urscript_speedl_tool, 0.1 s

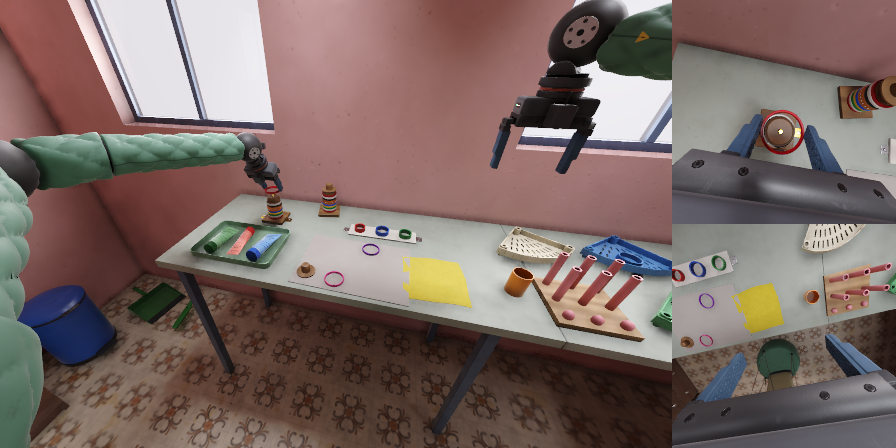R 389 169 480, 0 100 0, 97 0 -25, 110. L -249 398 877, 15 87 48, 96 -1 -29, 59. Base. Camera 543, 0 55 84, 100 0 0

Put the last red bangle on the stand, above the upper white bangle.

speedl(in_tool([0.000, 0.000, 0.000, 0.00, 0.00, 0.00]), a=5) # right
rq_move(0) # right
speedl(in_tool([-0.029, -0.002, 0.042, 0.00, 0.00, 0.00]), a=5) # left
rq_move(125) # left
set_base([0.000, 0.000, 0.00])
